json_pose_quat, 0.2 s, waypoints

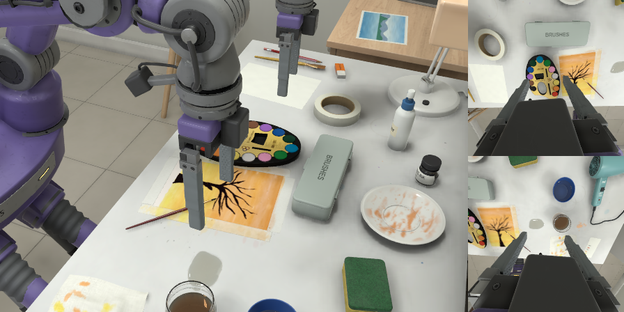R 523 -136 983, 0 0 -100, 0 -100 0, 80. L 509 234 945, 0 0 -100, 7 -100 0, 71. Camera 712 -529 1416, -29 71 -65, 92 38 1
{"right": {"position": [0.523, -0.136, 0.983], "rotation": [0.000, 1.000, 0.000, 0.000], "gripper": 0.080}, "left": {"position": [0.509, 0.234, 0.945], "rotation": [0.000, 0.999, 0.037, 0.001], "gripper": 0.071}}

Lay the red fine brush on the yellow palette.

{"left": {"position": [0.483, 0.191, 0.925], "rotation": [0.000, 0.995, 0.103, 0.001], "gripper": 0.064}}
